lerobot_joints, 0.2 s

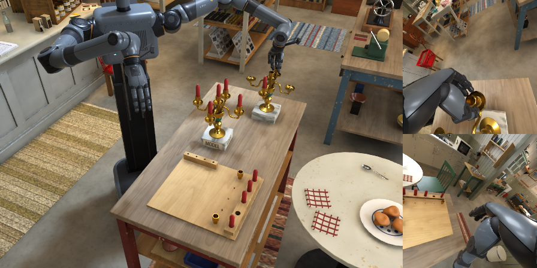R joints 79 45 -47 90 -123 91 -127, 607 -25 424, 0 0 -100, 100 0 0, 96, tips 17 -13 122, 29 106 123, 6 107 125, -18 107 121. L joints 37 114 -87 60 -59 76 -58, 251 754 242, 30 -6 -95, 94 -13 31, 35, tips 17 -20 123, 26 -72 125, 6 -72 124, -13 -40 66. Torso joints 796. Base. Camera 1791 -164 1205, -74 23 -63, 30 95 0
{"right_j1.pos": 79.0, "right_j2.pos": 44.6, "right_j3.pos": -47.3, "right_j4.pos": 89.6, "right_j5.pos": -123.1, "right_j6.pos": 91.3, "right_j7.pos": -127.1, "right_grip.pos": 100, "right_thumb_x.pos": 16.9, "right_thumb_y.pos": -12.7, "right_thumb_z.pos": 121.9, "right_index_x.pos": 29.1, "right_index_y.pos": 106.0, "right_index_z.pos": 123.5, "right_middle_x.pos": 5.6, "right_middle_y.pos": 107.0, "right_middle_z.pos": 124.6, "right_ring_x.pos": -18.0, "right_ring_y.pos": 106.8, "right_ring_z.pos": 121.1, "left_j1.pos": 37.2, "left_j2.pos": 114.2, "left_j3.pos": -87.3, "left_j4.pos": 60.0, "left_j5.pos": -59.3, "left_j6.pos": 76.1, "left_j7.pos": -58.3, "left_grip.pos": 37, "left_thumb_x.pos": 16.8, "left_thumb_y.pos": -20.5, "left_thumb_z.pos": 123.3, "left_index_x.pos": 25.8, "left_index_y.pos": -72.4, "left_index_z.pos": 124.6, "left_middle_x.pos": 5.6, "left_middle_y.pos": -72.3, "left_middle_z.pos": 124.3, "left_ring_x.pos": -13.1, "left_ring_y.pos": -40.5, "left_ring_z.pos": 65.5, "t1.pos": 795.7, "forward.pos": 0.0, "left.pos": 0.0, "turn_left.pos": 0.0}

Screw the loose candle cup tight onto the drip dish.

{"right_j1.pos": 79.0, "right_j2.pos": 44.5, "right_j3.pos": -47.3, "right_j4.pos": 89.5, "right_j5.pos": -123.1, "right_j6.pos": 91.3, "right_j7.pos": -127.1, "right_grip.pos": 100, "right_thumb_x.pos": 16.8, "right_thumb_y.pos": -12.7, "right_thumb_z.pos": 121.9, "right_index_x.pos": 29.1, "right_index_y.pos": 105.9, "right_index_z.pos": 123.5, "right_middle_x.pos": 5.6, "right_middle_y.pos": 107.0, "right_middle_z.pos": 124.6, "right_ring_x.pos": -18.0, "right_ring_y.pos": 106.8, "right_ring_z.pos": 121.1, "left_j1.pos": 36.2, "left_j2.pos": 109.2, "left_j3.pos": -86.8, "left_j4.pos": 51.4, "left_j5.pos": -52.2, "left_j6.pos": 85.0, "left_j7.pos": -37.4, "left_grip.pos": 37, "left_thumb_x.pos": 16.9, "left_thumb_y.pos": -19.5, "left_thumb_z.pos": 123.4, "left_index_x.pos": 25.7, "left_index_y.pos": -72.3, "left_index_z.pos": 124.6, "left_middle_x.pos": 5.6, "left_middle_y.pos": -72.3, "left_middle_z.pos": 124.3, "left_ring_x.pos": -13.2, "left_ring_y.pos": -40.3, "left_ring_z.pos": 66.8, "t1.pos": 795.7, "forward.pos": 0.0, "left.pos": 0.0, "turn_left.pos": 0.0}
